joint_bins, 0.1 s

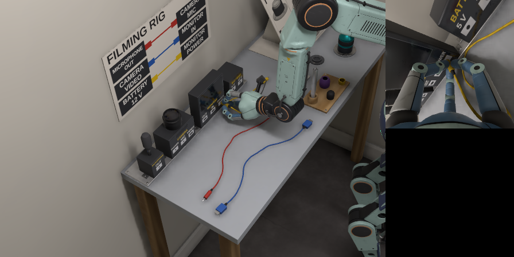R joints -17 51 118 -140 64 -4, 562 35 39, 84 -34 -42, -39 16 -91, 5, tips 0 -10 144, 9 6 145, -9 7 146. Torso joints 280. Base. Camera 234 1287 1309, 24 -64 -73, -96 -25 -9

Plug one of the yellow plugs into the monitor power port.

129 128 127 128 127 127 50 128 128 128 128 128 128 128 128 128 128 128 128 128
